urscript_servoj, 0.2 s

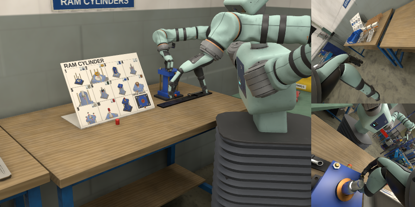R joints 73 95 -67 84 -82 117 34, 422 -422 156, 0 0 -100, -40 91 0, 3, tips 15 28 90, 15 49 92, 6 37 53. L joints 74 147 -50 132 129 -69 57, 328 436 308, 0 0 -100, -94 -35 0, 81, tips 13 10 103, 18 -89 104, 3 -90 105. Torso joints 202. Base. Camera 346 1295 576, 8 -94 -33, -100 -9 1
servoj([1.2788, 1.6513, -1.1695, 1.4730, -1.4292, 2.0357, 0.6017]) # right
rq_move(246) # right
set_thumb([0.015, 0.028, 0.090]) # right
set_index([0.015, 0.049, 0.092]) # right
set_middle([0.006, 0.037, 0.053]) # right
servoj([1.2857, 2.5666, -0.8686, 2.2953, 2.2513, -1.2107, 0.9978]) # left
rq_move(0) # left
set_thumb([0.013, 0.010, 0.103]) # left
set_index([0.018, -0.089, 0.104]) # left
set_middle([0.003, -0.090, 0.105]) # left
set_torso([0.202])
set_base([0.000, 0.000, 0.0000])

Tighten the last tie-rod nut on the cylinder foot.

servoj([1.2830, 1.6470, -1.1737, 1.4675, -1.4402, 2.0489, 0.5817]) # right
rq_move(253) # right
set_thumb([0.015, 0.028, 0.089]) # right
set_index([0.016, 0.048, 0.091]) # right
set_middle([0.006, 0.037, 0.054]) # right
servoj([1.2851, 2.5664, -0.8672, 2.2956, 2.2513, -1.2111, 0.9990]) # left
set_base([0.000, 0.000, 0.0005])
